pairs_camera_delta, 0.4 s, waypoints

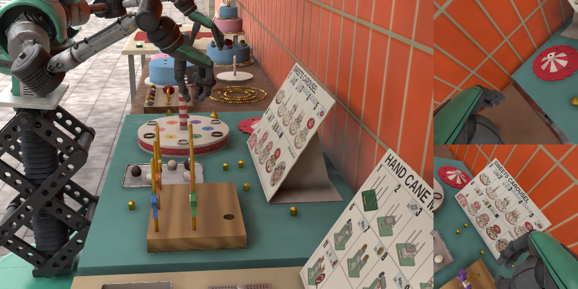R -54 -114 1187, 1 93 38, 88 -19 44, 15, tips 15 31 124, 24 59 126, 6 63 126, -10 41 66, -21 39 60. L -44 -372 1942, 0 93 37, -100 -4 8, 96, tips 15 12 123, 21 -106 124, 4 -106 125, -13 -107 122, -28 -104 102. Base. Camera 573, -1 -93 -37

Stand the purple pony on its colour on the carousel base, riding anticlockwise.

R: position x=+7 y=+39 z=+8 rotation rx=-0.3 ry=-16.0 rz=-6.7 grip=-10 thumb thumb_x=+0 thumb_y=+6 thumb_z=+0 index index_x=+0 index_y=-3 index_z=+0 middle middle_x=+0 middle_y=-7 middle_z=+0 ring ring_x=+0 ring_y=-1 ring_z=+0 little little_x=+0 little_y=-1 little_z=+0 | L: position x=+0 y=+0 z=+0
